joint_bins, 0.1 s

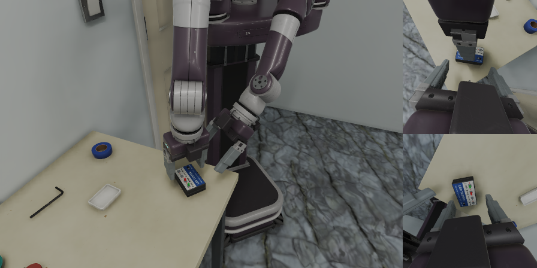R joints 28 47 43 59 -8 40 -29, 419 -401 71, -17 -2 -99, 14 -99 -1, 72. L joints -48 63 56 15 76 24 -100, 403 -328 71, 9 -70 -71, -99 -13 0, 94. Torso joints 828. Camera 902 -538 559, -74 28 -61, 36 93 -1

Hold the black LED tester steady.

127 132 123 127 125 134 131 197 128 128 127 129 128 128 128 255 127
